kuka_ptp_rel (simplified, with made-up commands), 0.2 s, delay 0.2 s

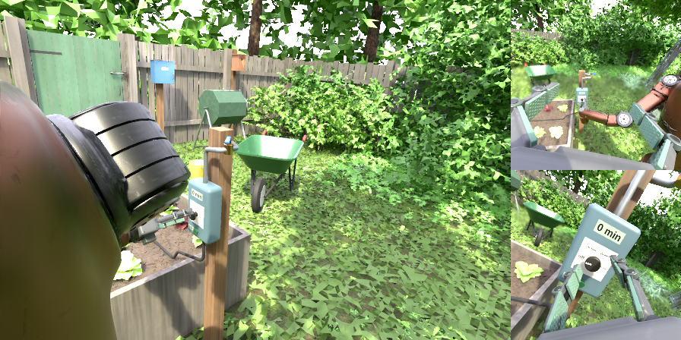R joints 57 -4 78 55 36 50 61, 625 -652 742, 4 -100 -4, -73 -5 68, 62. L joints 75 51 -20 82 138 -78 126, 628 65 1278, -17 -97 -16, -96 20 -18, 138. Torso joints 328. Camera -201 -142 1258, 65 -69 -32, -70 -71 8

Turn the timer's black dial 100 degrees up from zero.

R: PTP_REL {A1 -0.22, A2 0.42, A3 -0.62, A4 -0.80, A5 0.34, A6 0.48, A7 0.02}
L: PTP_REL {A1 0.03, A2 -0.06, A3 -0.05, A4 -0.07, A5 -0.04, A6 0.00, A7 -0.02}
